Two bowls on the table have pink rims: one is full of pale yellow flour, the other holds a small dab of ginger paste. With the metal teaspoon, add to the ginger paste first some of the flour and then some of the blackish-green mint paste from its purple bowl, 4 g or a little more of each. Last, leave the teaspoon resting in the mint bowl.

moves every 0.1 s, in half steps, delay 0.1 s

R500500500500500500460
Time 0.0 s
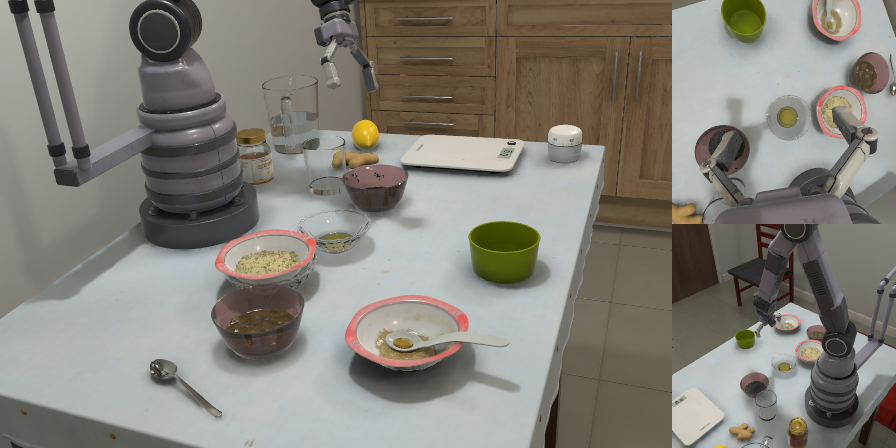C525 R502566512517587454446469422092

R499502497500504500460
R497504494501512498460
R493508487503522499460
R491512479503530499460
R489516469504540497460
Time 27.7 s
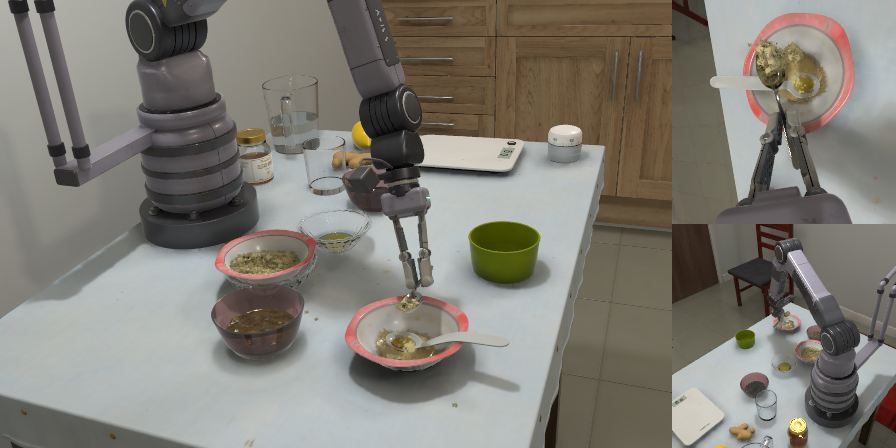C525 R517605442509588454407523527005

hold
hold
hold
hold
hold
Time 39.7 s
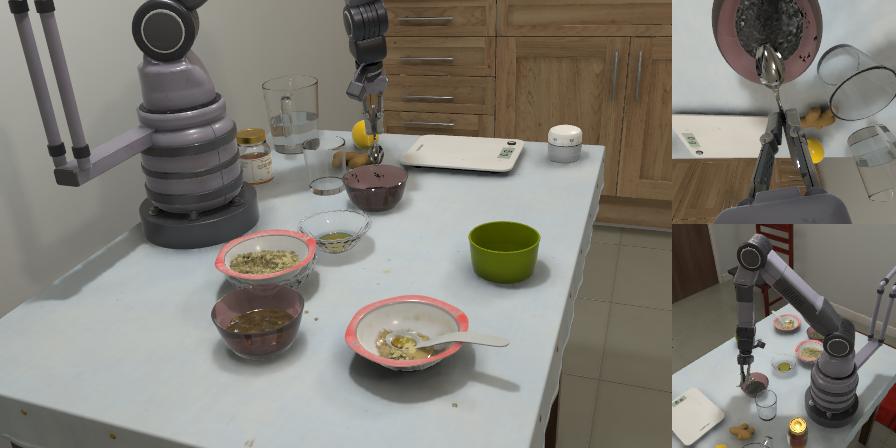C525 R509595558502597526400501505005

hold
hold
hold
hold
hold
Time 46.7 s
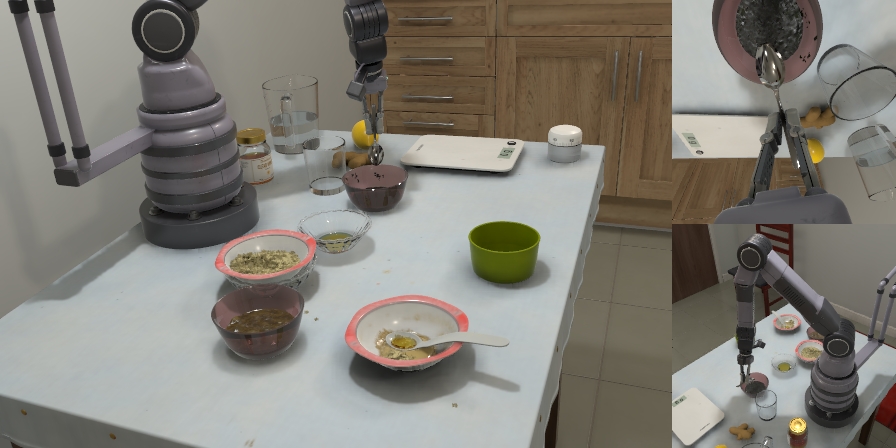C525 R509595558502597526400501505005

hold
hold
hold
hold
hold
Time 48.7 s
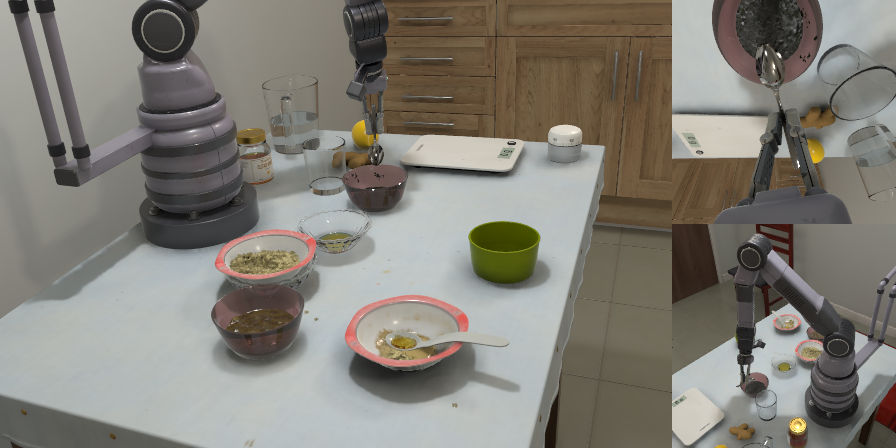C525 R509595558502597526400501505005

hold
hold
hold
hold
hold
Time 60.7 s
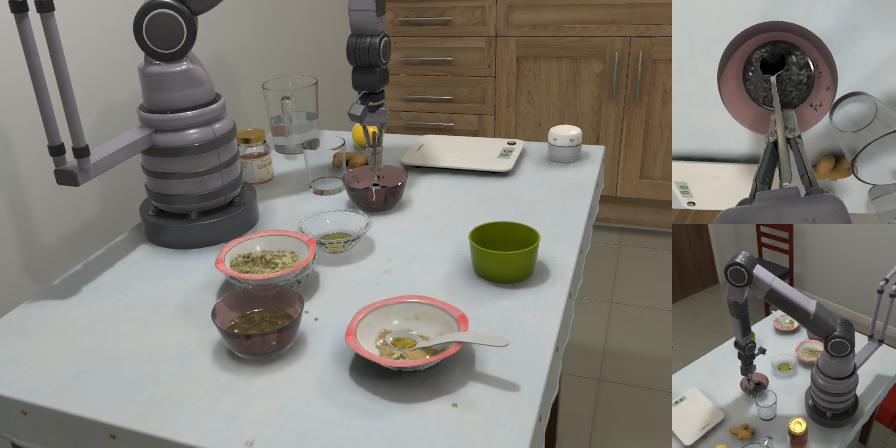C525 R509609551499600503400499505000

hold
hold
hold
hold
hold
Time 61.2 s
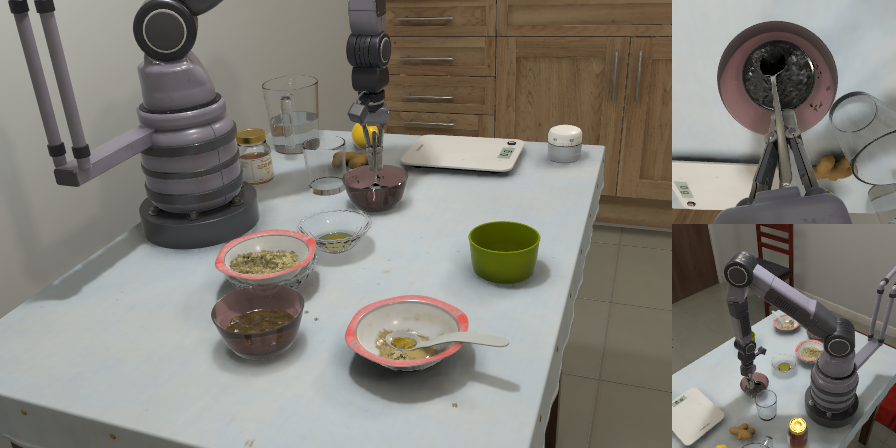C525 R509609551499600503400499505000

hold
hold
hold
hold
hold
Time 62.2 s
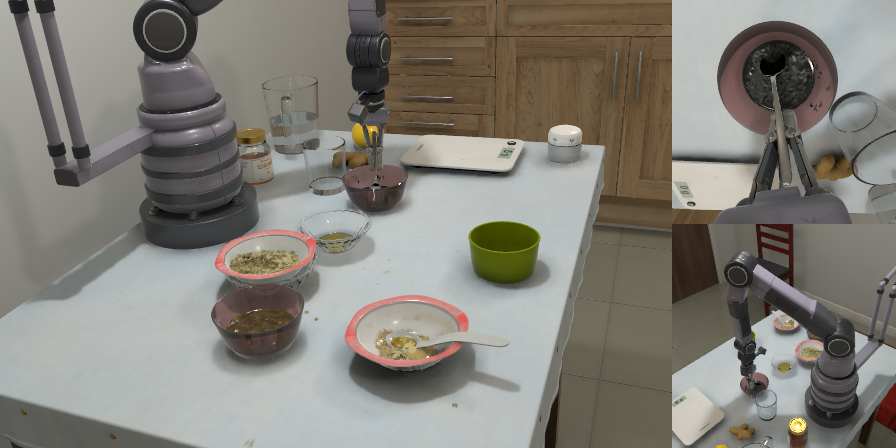C525 R509609551499600503400499505000

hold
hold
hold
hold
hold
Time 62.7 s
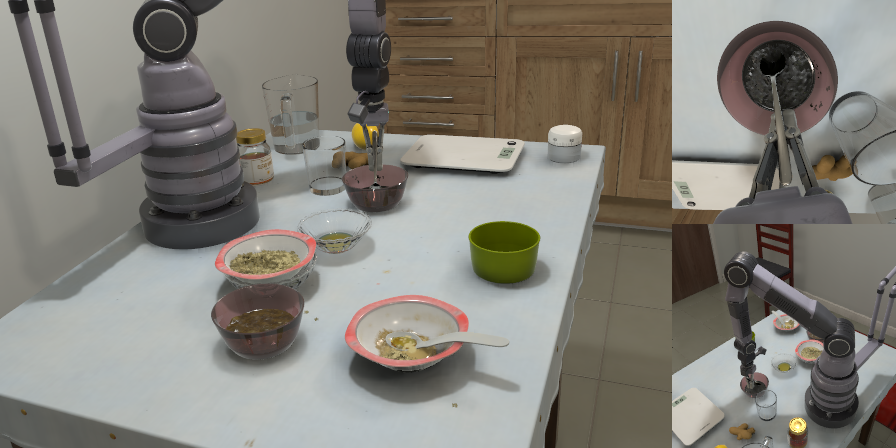C525 R509609551499600503400499505000

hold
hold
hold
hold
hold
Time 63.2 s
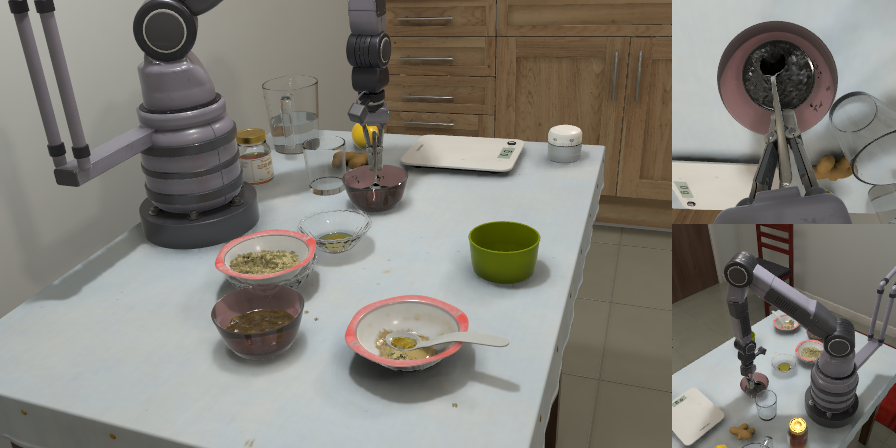C525 R509609551499600503400499505000

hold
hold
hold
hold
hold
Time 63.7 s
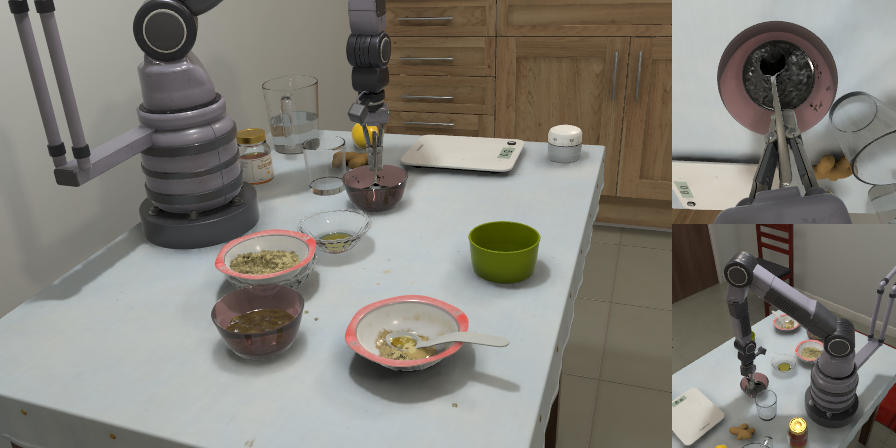C525 R509609551499600503400499505000

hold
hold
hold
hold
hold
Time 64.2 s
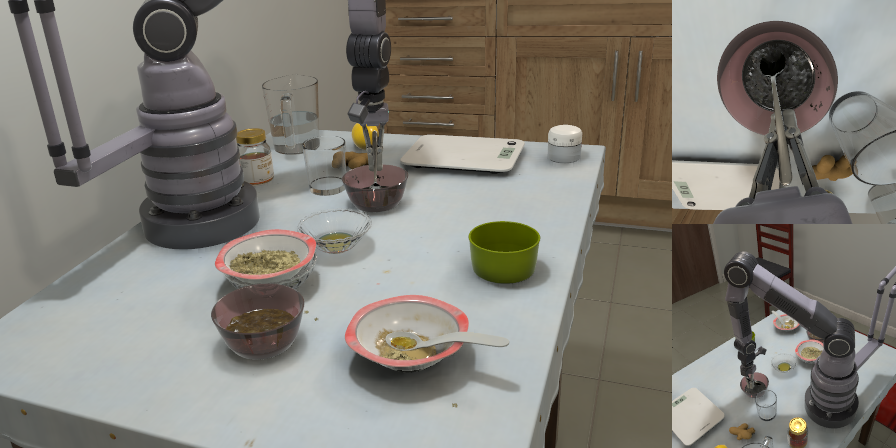C525 R509609551499600503400499505000

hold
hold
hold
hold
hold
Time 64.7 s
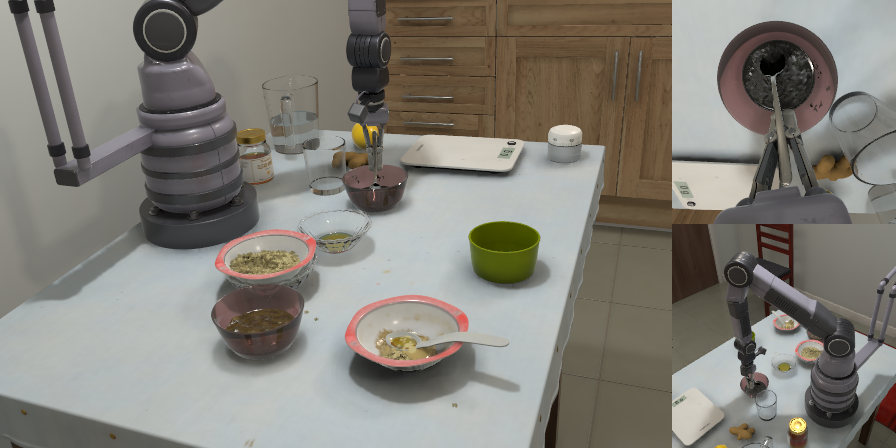C525 R509609551499600503400499505000

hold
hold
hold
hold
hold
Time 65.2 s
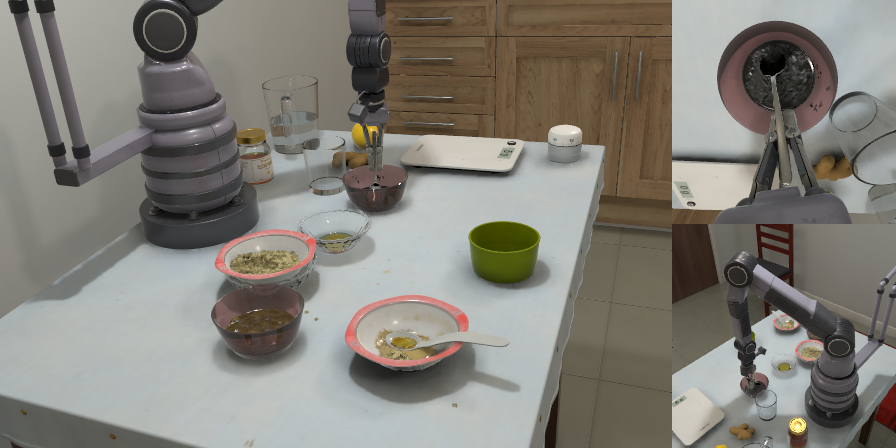C525 R509609551499600503400499505000

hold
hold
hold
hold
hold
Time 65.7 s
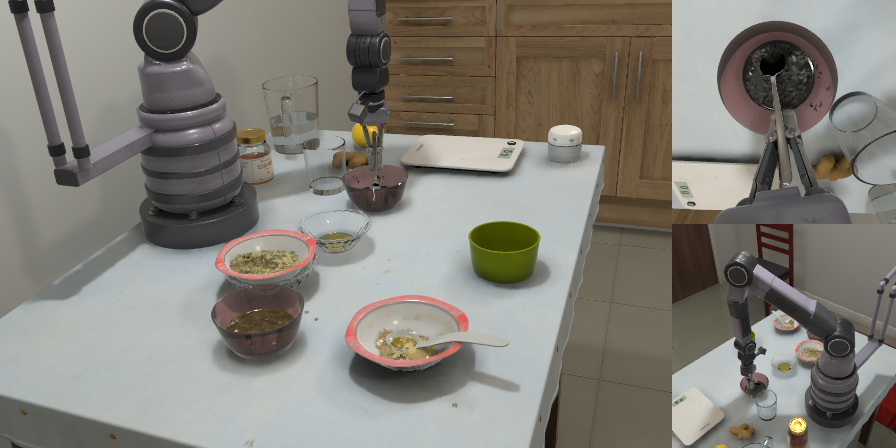C525 R509609551499600503400499505000

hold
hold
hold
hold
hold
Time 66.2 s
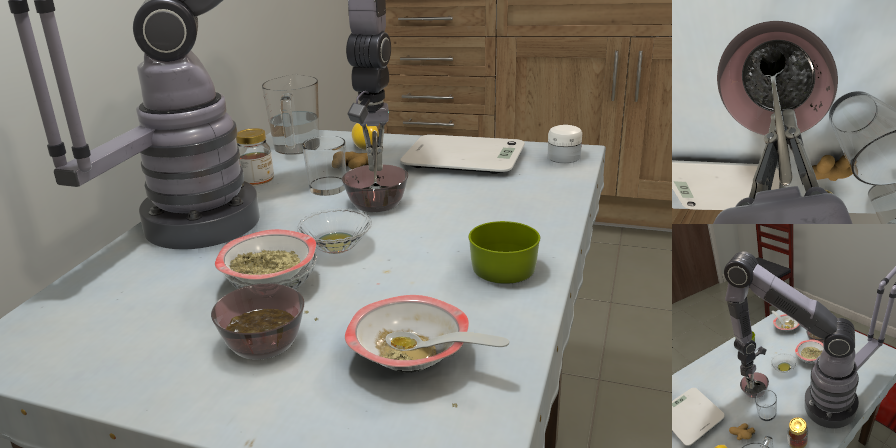C525 R509609551499600503400499505000

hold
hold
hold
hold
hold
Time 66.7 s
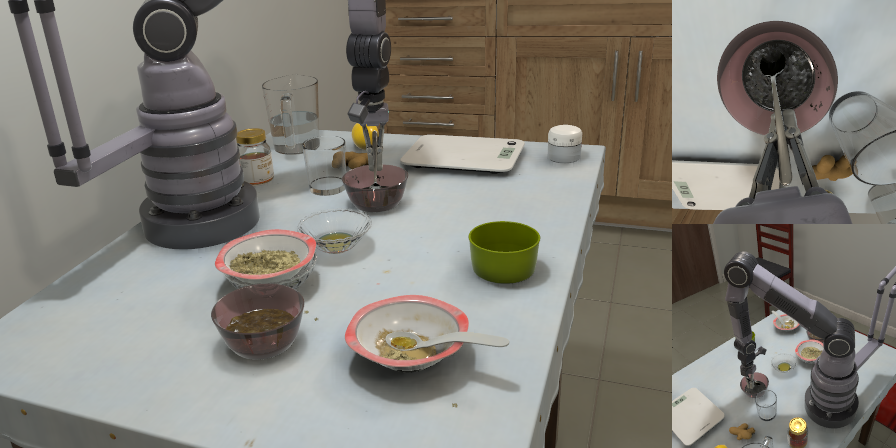C525 R509609551499600503400499505000

hold
hold
hold
hold
hold
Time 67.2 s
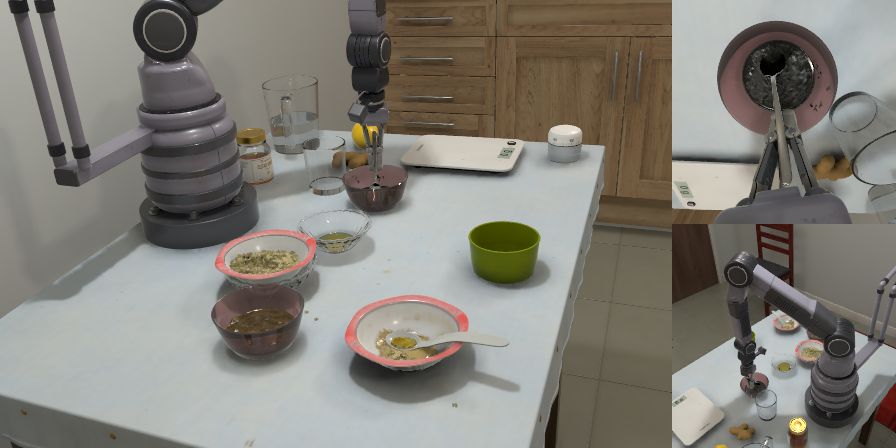C525 R509609551499600503400499505000

hold
hold
hold
hold
hold
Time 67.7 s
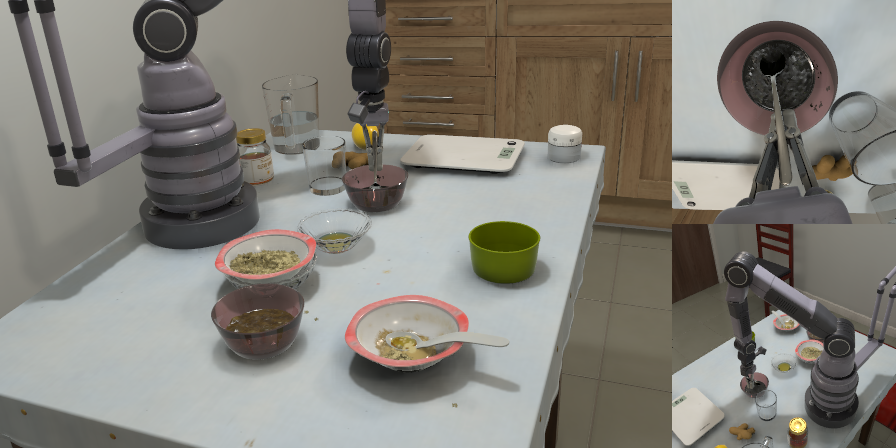C525 R509609551499600503400499505000

hold
hold
hold
hold
hold
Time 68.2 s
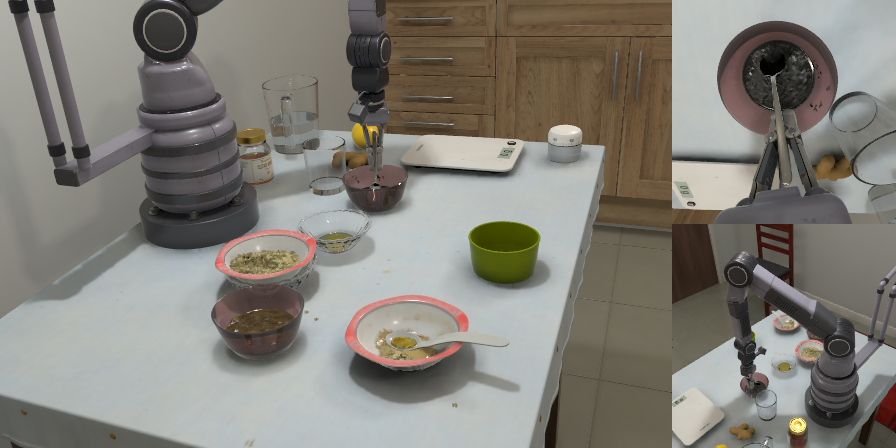C525 R509609551499600503400499505000

hold
hold
hold
hold
hold
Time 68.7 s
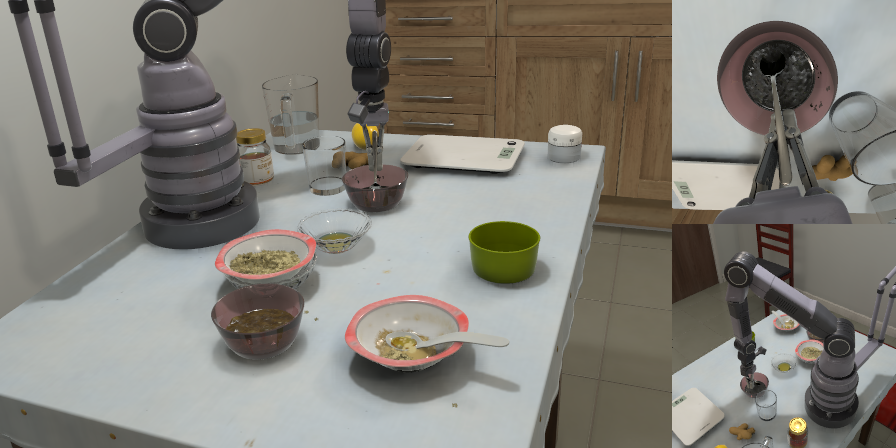C525 R509609551499600503400499505000

hold
hold
hold
hold
hold
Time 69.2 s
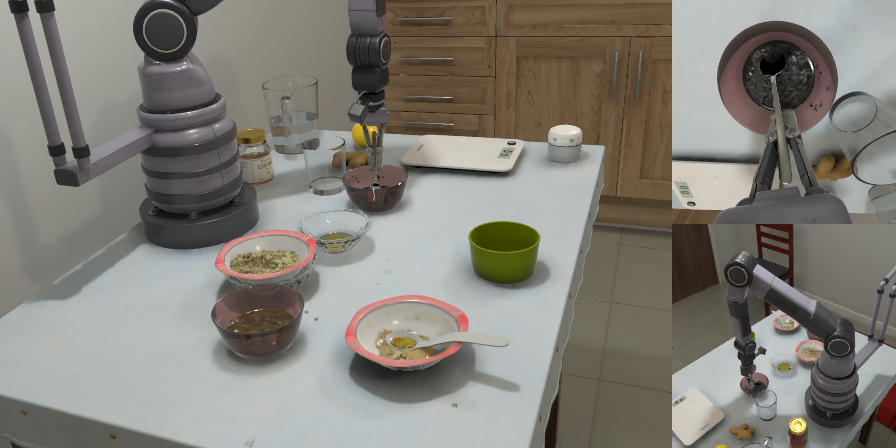C525 R509609551499600503400499505000

hold
hold
hold
hold
hold
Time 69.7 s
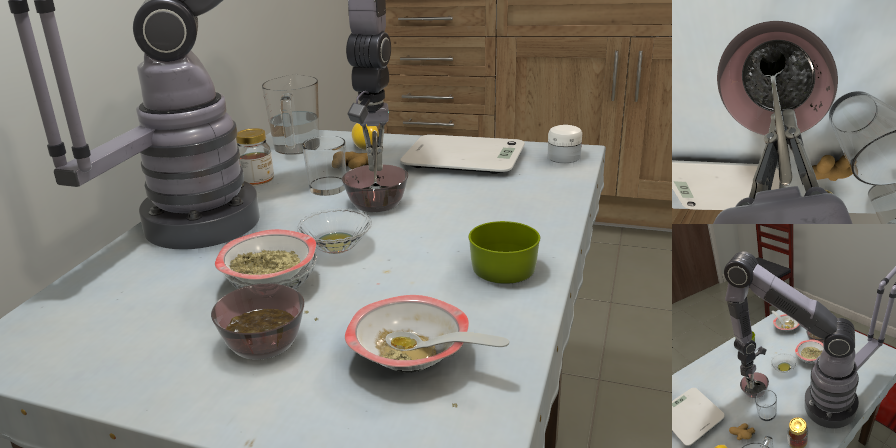C525 R509609551499600503400499505000

hold
hold
hold
hold
hold
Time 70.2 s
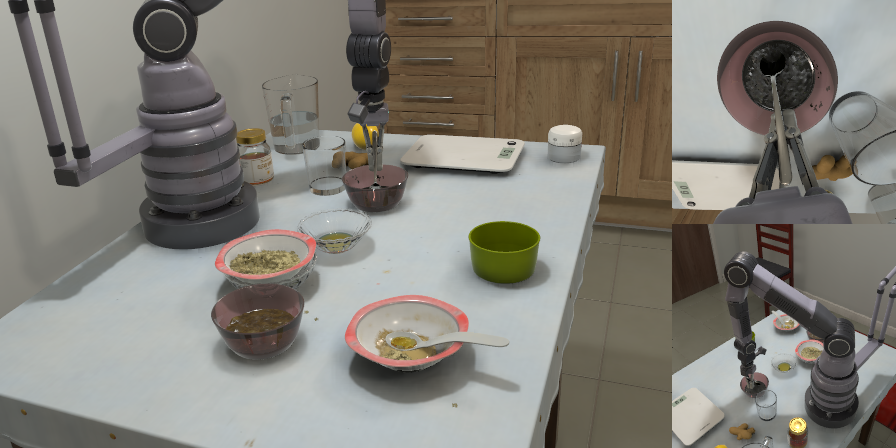C525 R509609551499600503400499505000

hold
hold
hold
hold
hold
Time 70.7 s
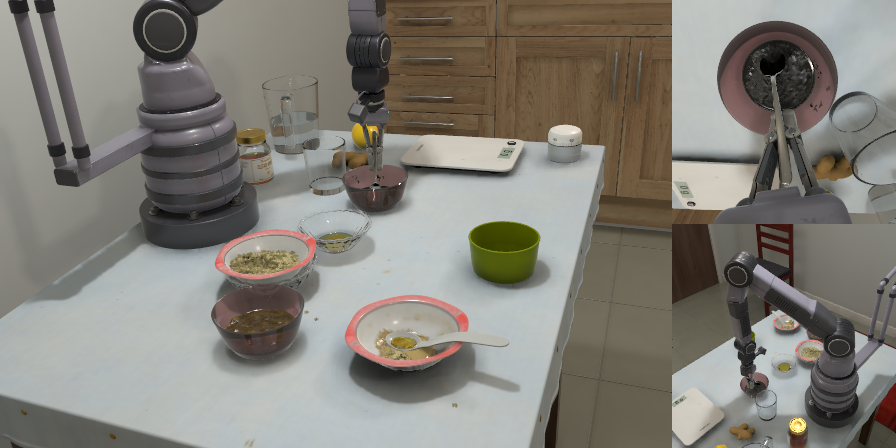C525 R509609551499600503400499505000

hold
hold
hold
hold
hold
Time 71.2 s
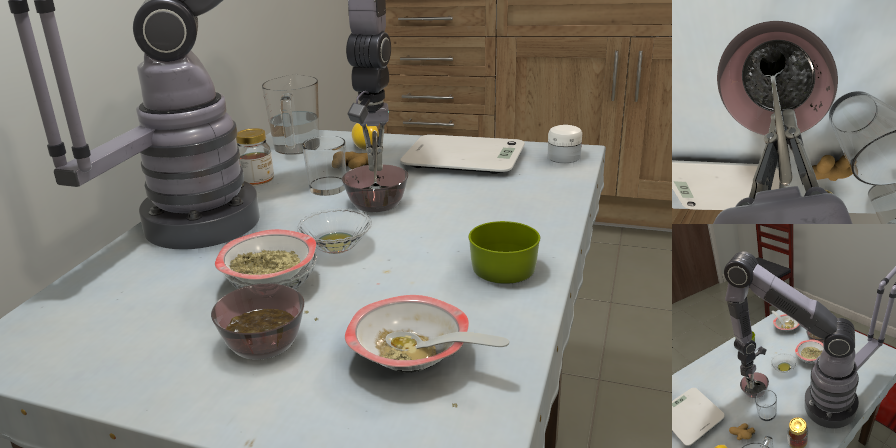C525 R509609551499600503400499505000

hold
hold
hold
hold
hold
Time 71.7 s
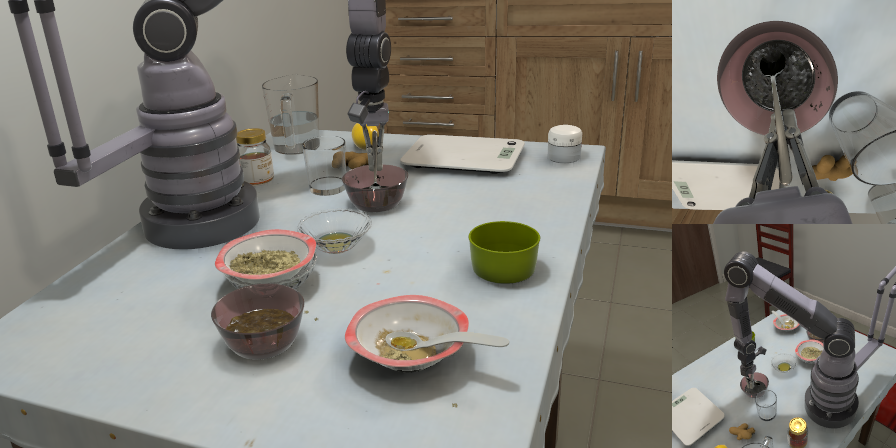C525 R509609551499600503400499505000

hold
hold
hold
hold
hold
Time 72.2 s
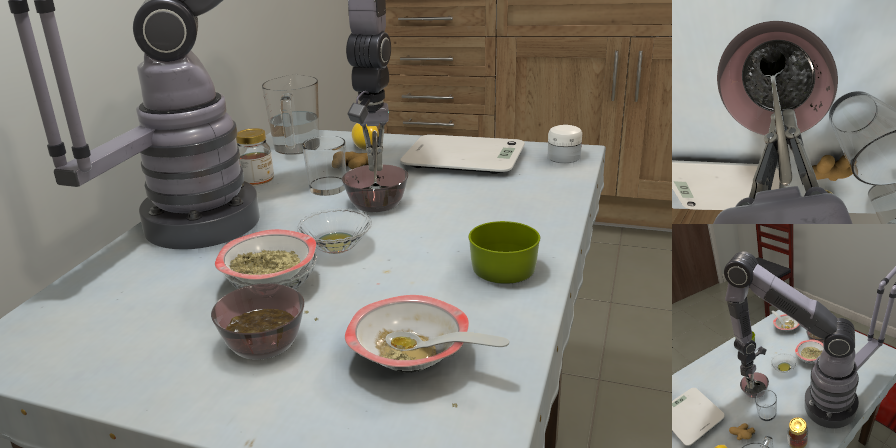C525 R509609551499600503400499505000

hold
hold
hold
hold
hold
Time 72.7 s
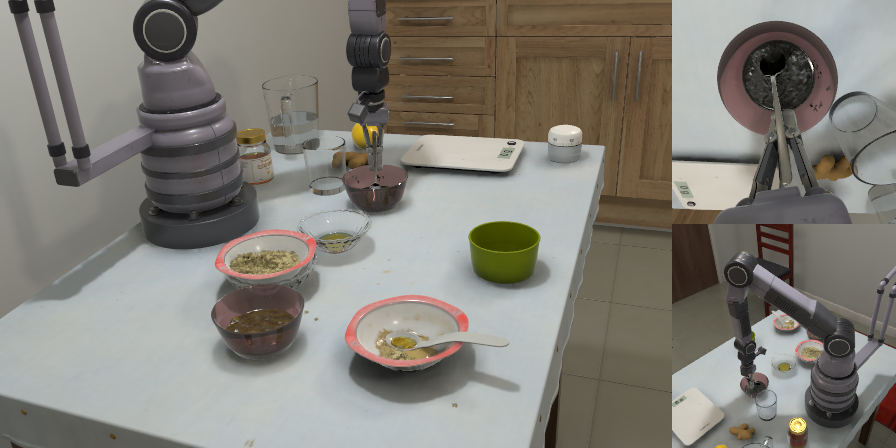C525 R509609551499600503400499505000

hold
hold
hold
hold
hold
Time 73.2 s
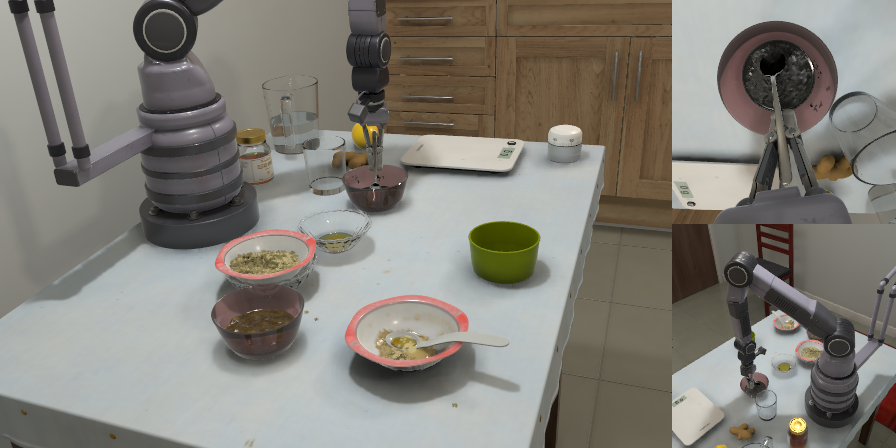C525 R509609551499600503400499505000

hold
hold
hold
hold
hold
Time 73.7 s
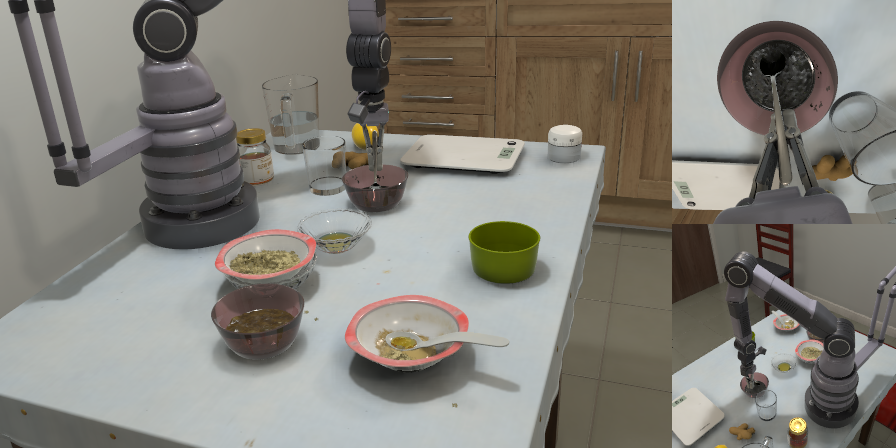C525 R509609551499600503400499505000

hold
hold
hold
hold
hold
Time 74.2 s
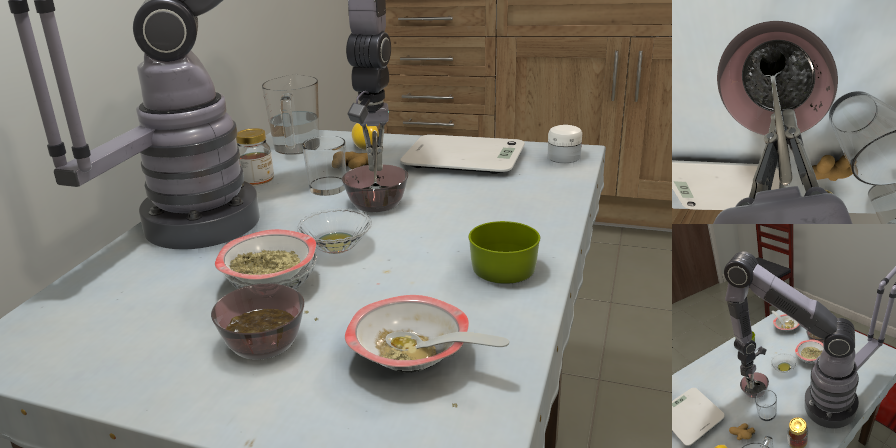C525 R509609551499600503400499505000

hold
hold
hold
hold
hold
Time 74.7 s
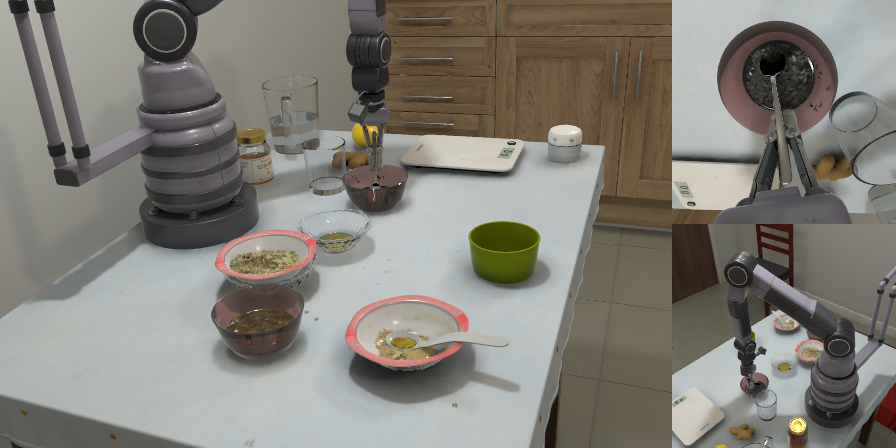C525 R509609551499600503400499505000

hold
hold
hold
hold
hold
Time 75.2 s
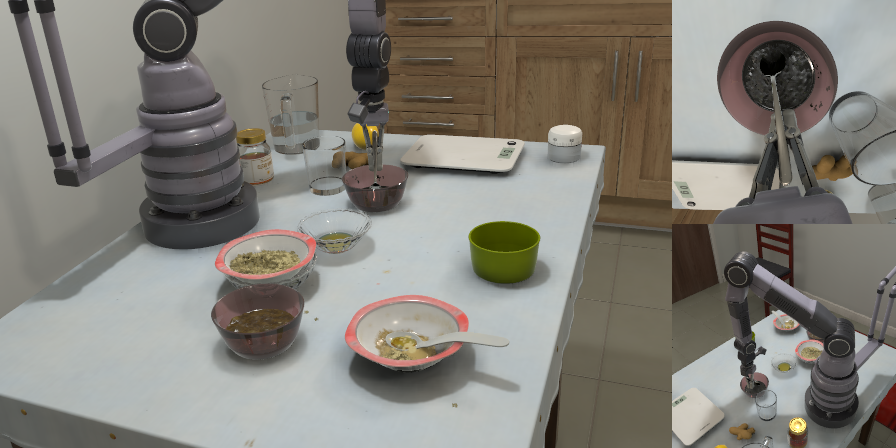C525 R509609551499600503400499505000

hold
hold
hold
hold
hold
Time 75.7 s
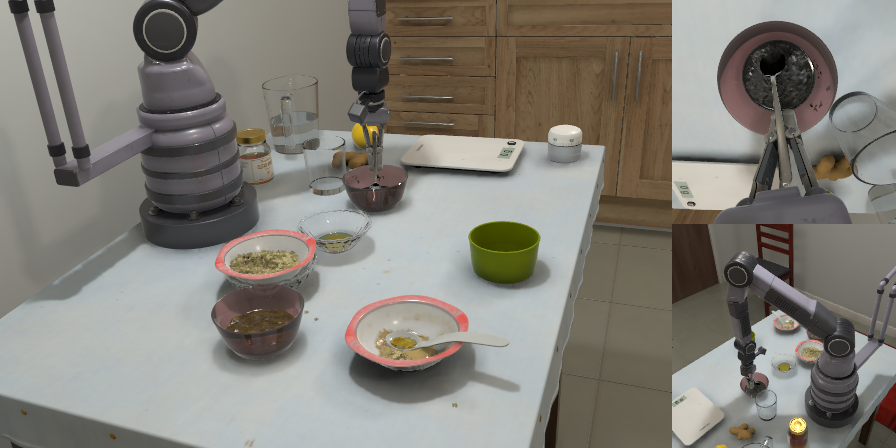C525 R509609551499600503400499505000

hold
hold
hold
hold
hold
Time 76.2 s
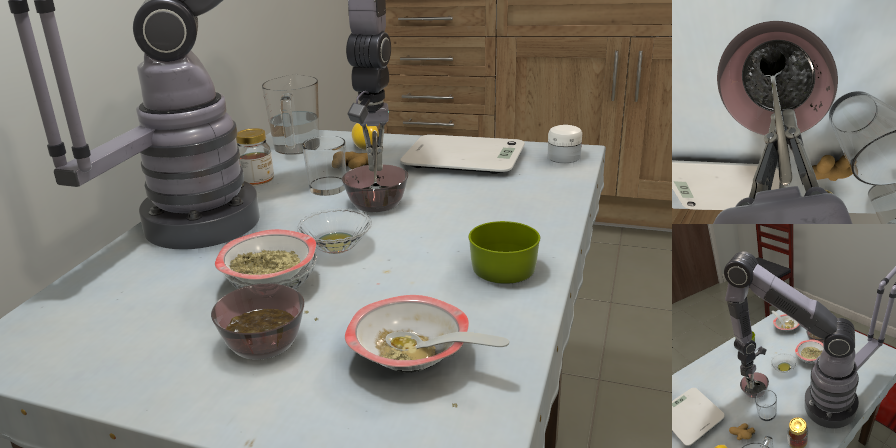C525 R509609551499600503400499505000

hold
hold
hold
hold
hold
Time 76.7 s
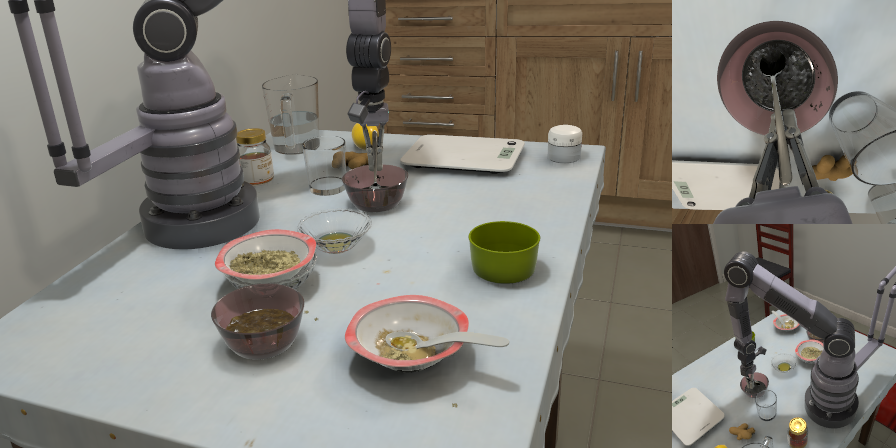C525 R509609551499600503400499505000

hold
hold
hold
hold
hold
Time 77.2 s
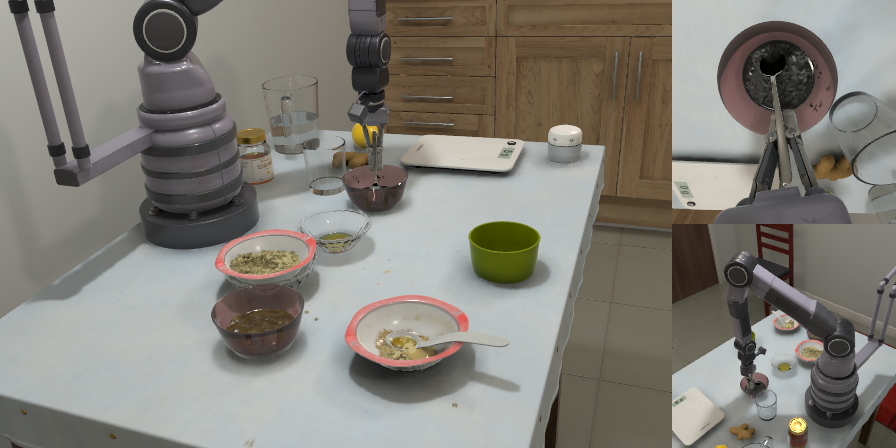C525 R509609551499600503400499505000

hold
hold
hold
hold
hold
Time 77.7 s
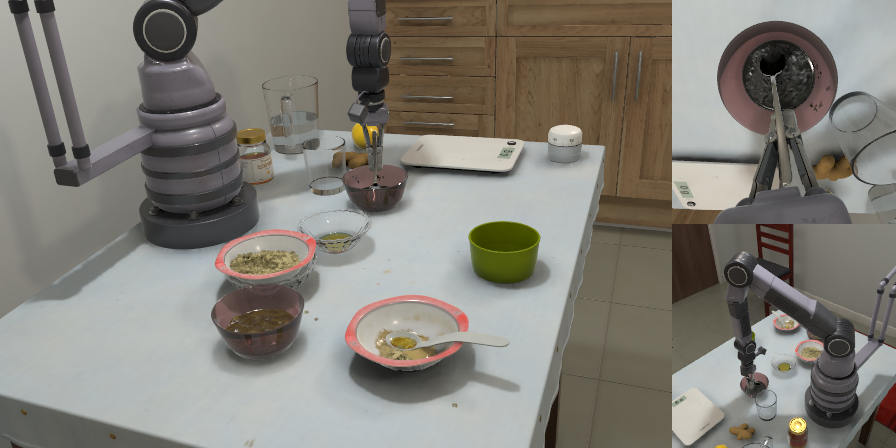C525 R509609551499600503400499505000

hold
hold
hold
hold
hold
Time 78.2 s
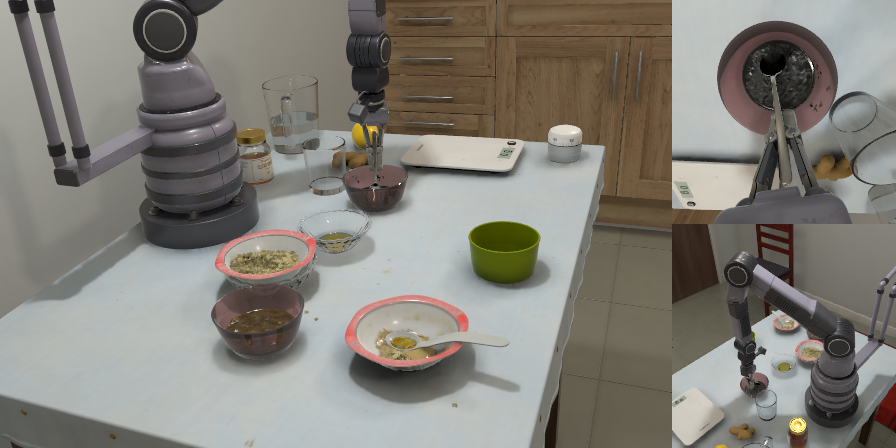C525 R509609551499600503400499505000

hold
hold
hold
hold
hold
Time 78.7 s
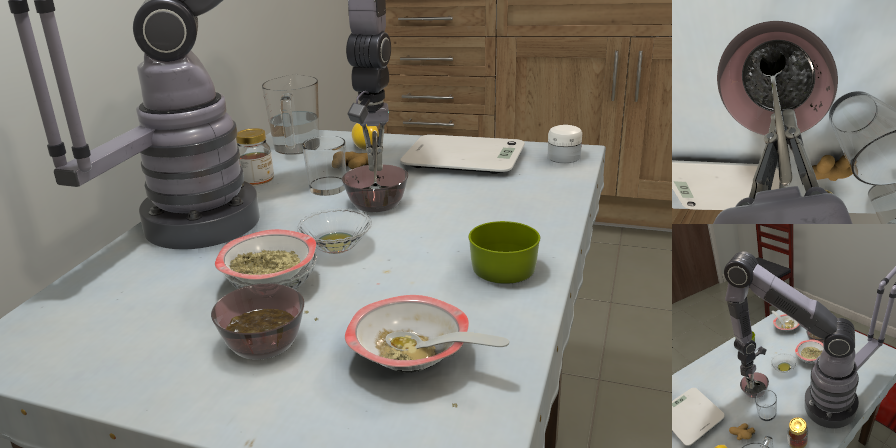C525 R509609551499600503400499505000

hold
hold
hold
hold
hold
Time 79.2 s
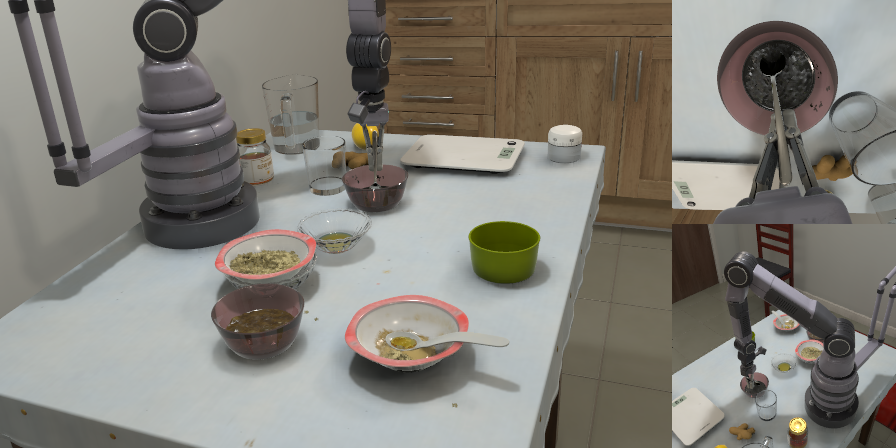C525 R509609551499600503400499505000

hold
R500500500500500500516
hold
hold
hold
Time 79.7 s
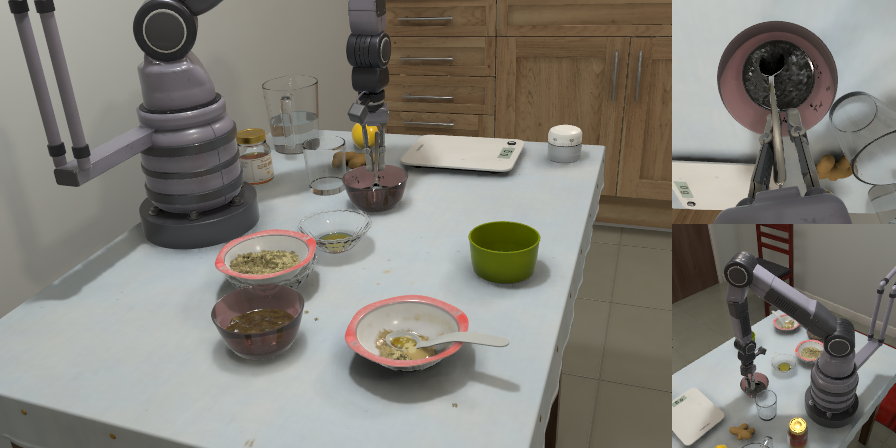C525 R509609551499600503400499505012

hold
hold
R502500501497500501500
R510496503486502501500
R515494506477502501500
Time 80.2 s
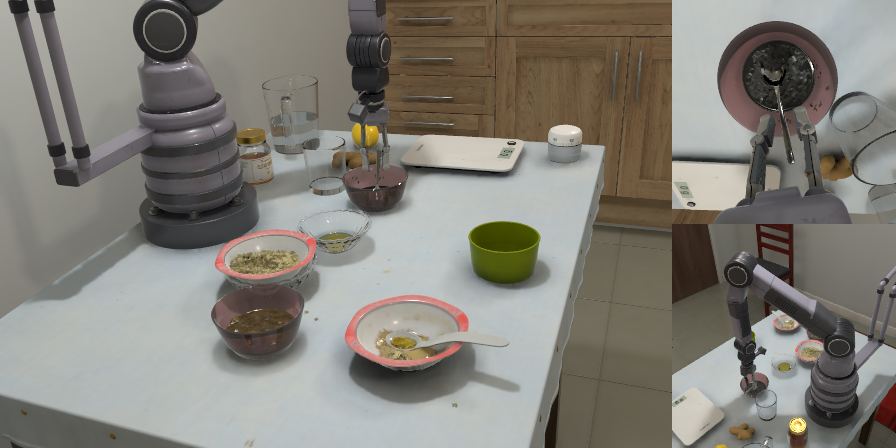C525 R509609551499600502400499506022

R517492511472504501500
R513490514470506502500
R508490515470506502500
R504492518470506502500
R499494518469506503500
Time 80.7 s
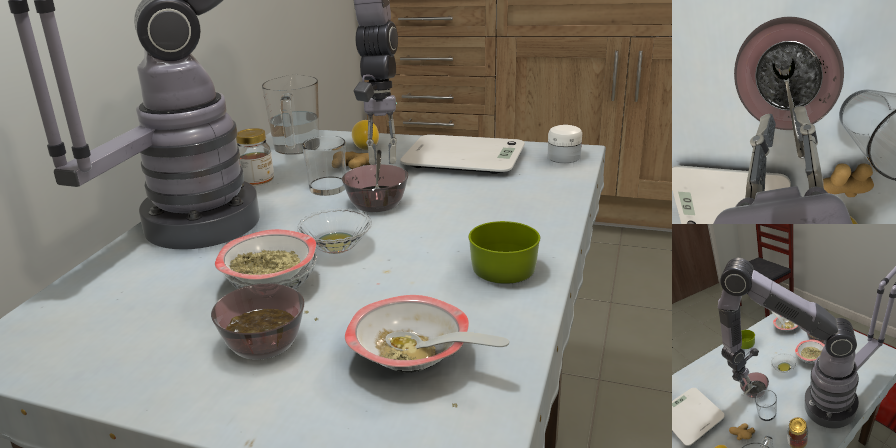C525 R512607554497597474401500510022

R493496517470506504500
R489500517473504504500
R488502514477502504500
R493500508487502502500
R497500501
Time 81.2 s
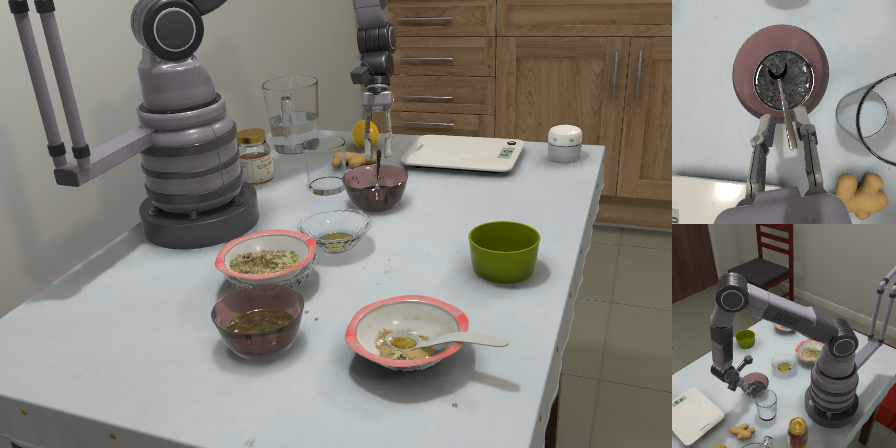C525 R510606558493587452401499514022

hold
hold
hold
hold
hold
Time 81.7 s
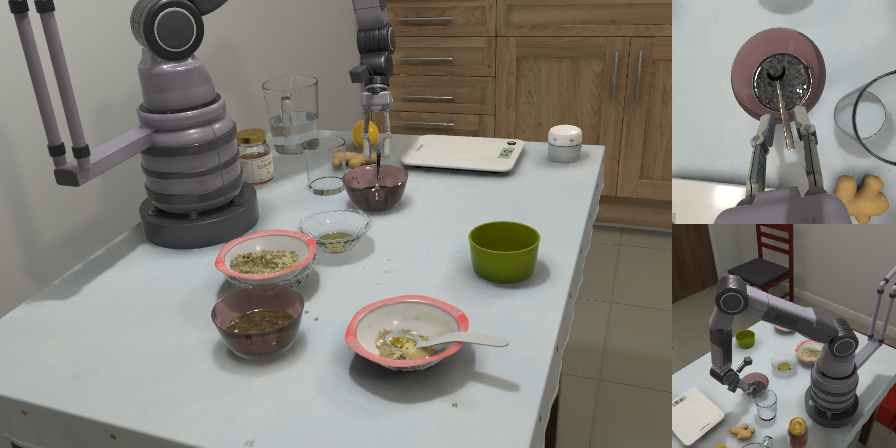C525 R510606558492587451401499514022

hold
hold
hold
hold
hold
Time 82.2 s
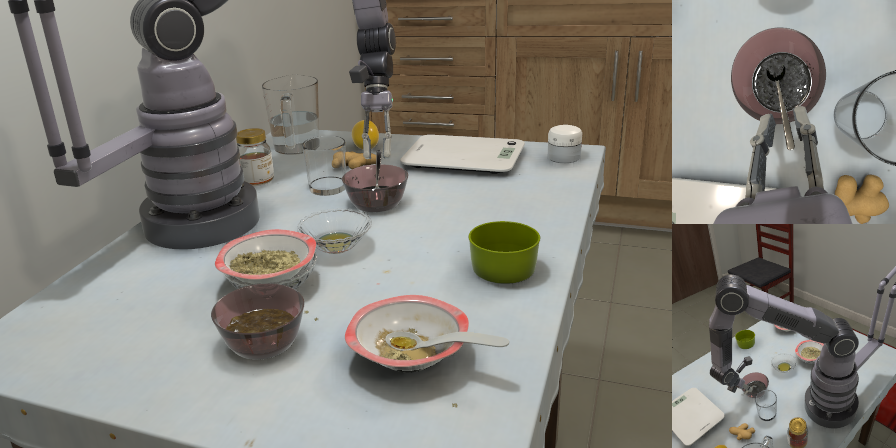C525 R510606558492587451401499514022

hold
hold
hold
hold
hold
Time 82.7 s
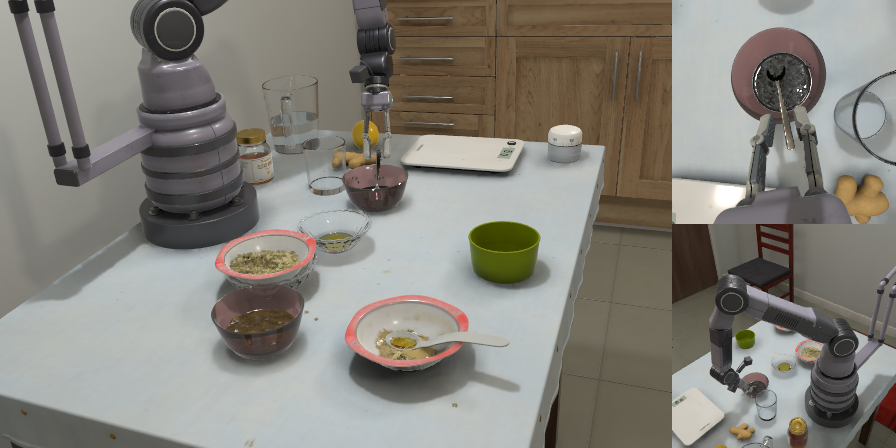C525 R510606558492587451401499514022

hold
hold
hold
hold
hold
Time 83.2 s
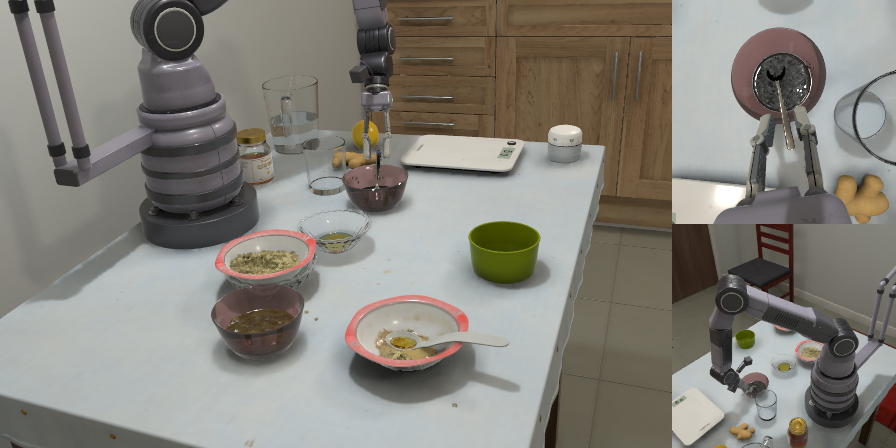C525 R510606558492587451401499514022

hold
hold
hold
hold
hold
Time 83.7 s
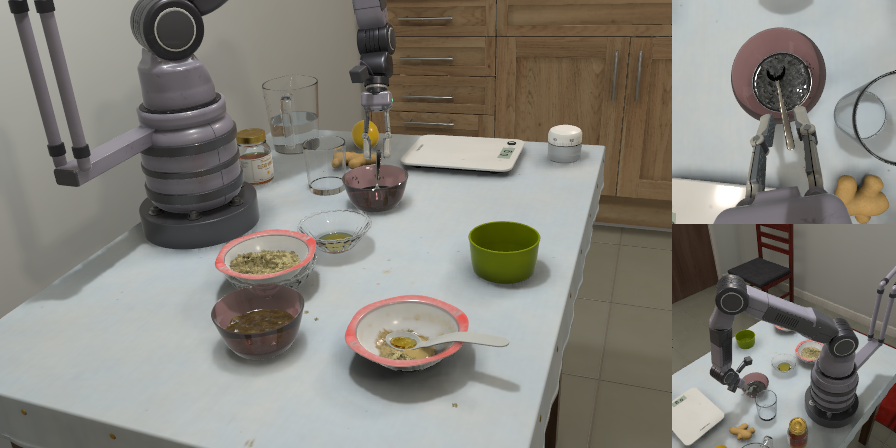C525 R510606558492587451401499514022

hold
hold
hold
hold
hold
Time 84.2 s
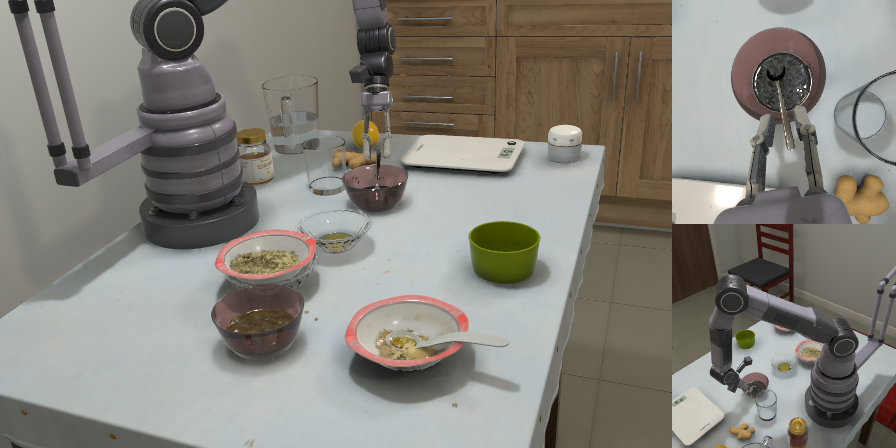C525 R510606558492587451401499514022

hold
hold
hold
hold
hold
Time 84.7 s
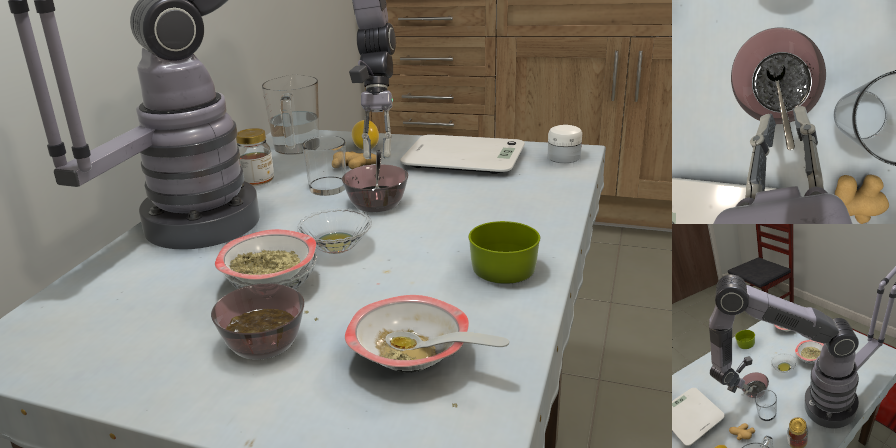C525 R510606558492587451401499514022

hold
hold
hold
hold
hold
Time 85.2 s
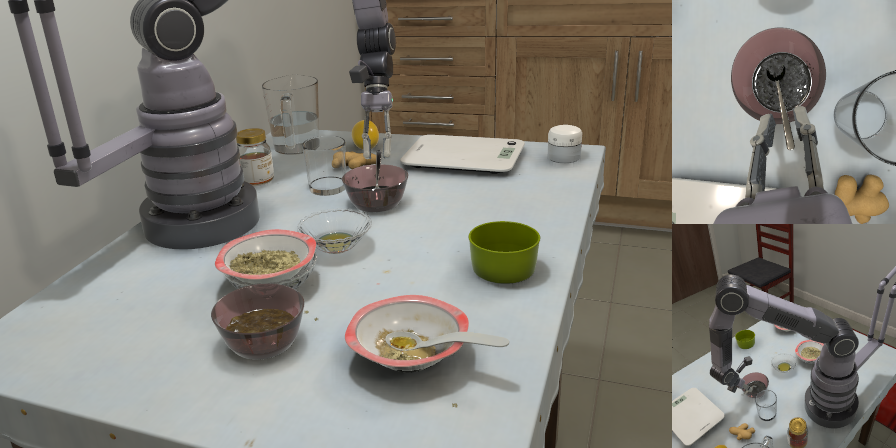C525 R510606558492587451401499514022

hold
hold
hold
hold
hold
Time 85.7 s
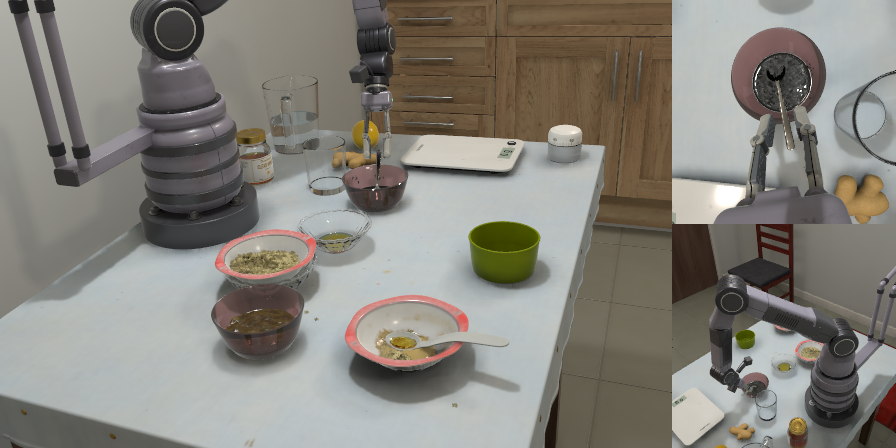C525 R510606558492587451401499514022

hold
hold
hold
hold
hold
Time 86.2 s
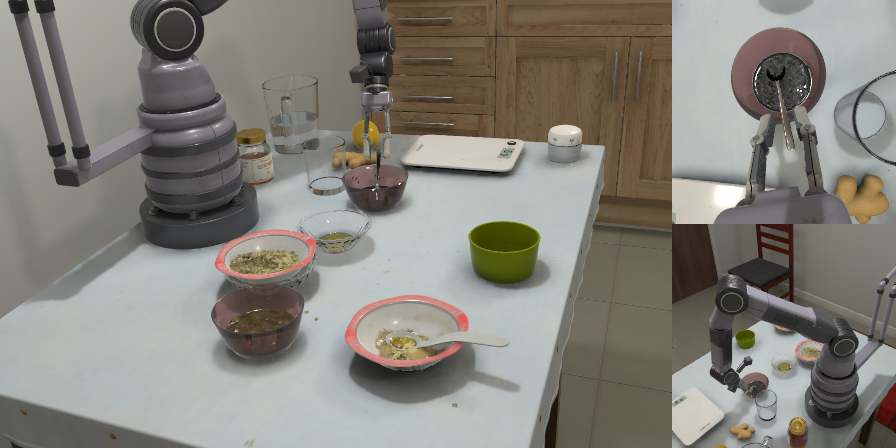C525 R510606558492587451401499514022

hold
hold
hold
hold
hold
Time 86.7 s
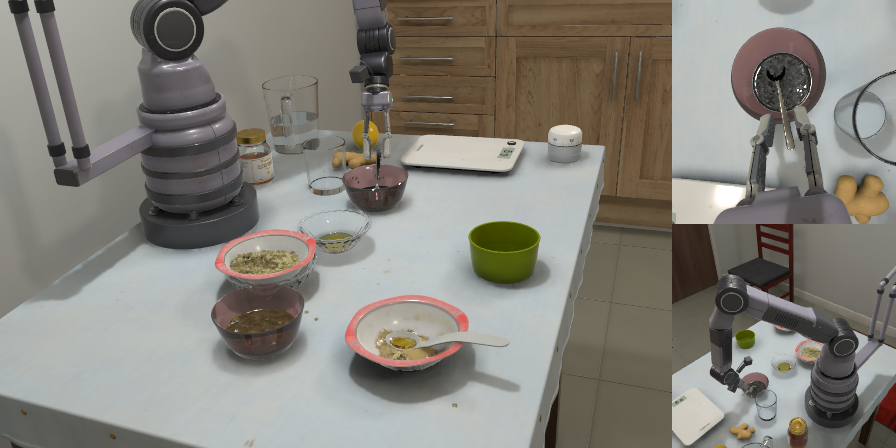C525 R510606558492587451401499514022

hold
hold
hold
hold
hold
